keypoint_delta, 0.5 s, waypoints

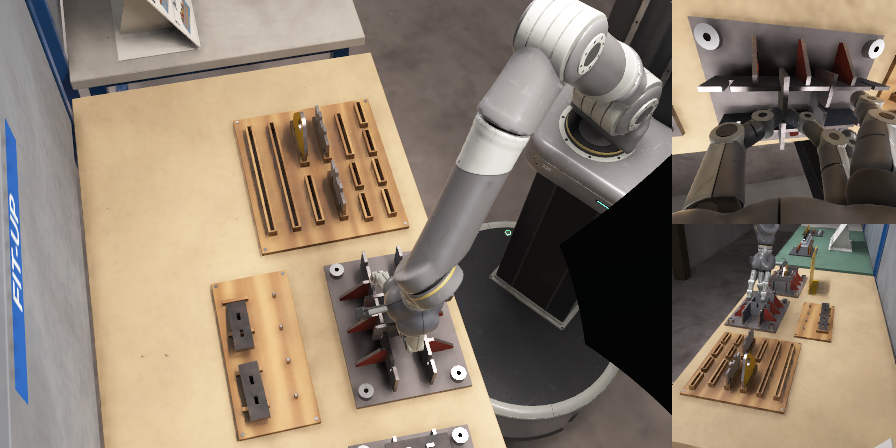R 164 1399 658, -3 98 18, -21 -18 96, 0, tips 0 -13 175, 30 95 176, 0 8 177, -30 100 175. Base. Camera 1477, 2 85 53, 100 -3 0

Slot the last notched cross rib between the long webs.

R503512491495497518495494517t500523488i500500500m500467480r500500500 B500500500
